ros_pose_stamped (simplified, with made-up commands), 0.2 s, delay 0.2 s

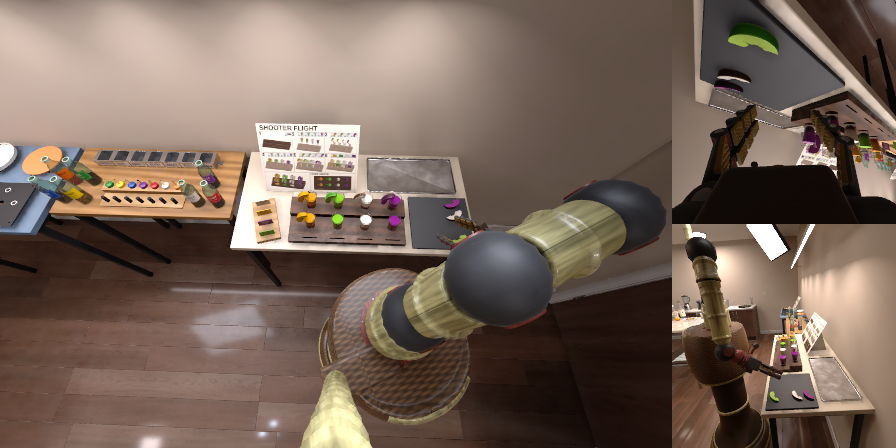R 260 -401 118, 74 8 -67, -26 95 -17, 86. Camera 30 162 1035, 41 -16 -90, -37 -93 0
pose: {position: {x: 0.2598, y: -0.4014, z: 0.1176}, orientation: {x: -0.155, y: 0.900, z: -0.023, w: 0.406}}
gripper: {position: 0.0860}

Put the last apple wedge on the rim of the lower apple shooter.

pose: {position: {x: 0.2235, y: -0.4658, z: 0.0711}, orientation: {x: -0.107, y: 0.893, z: -0.025, w: 0.437}}
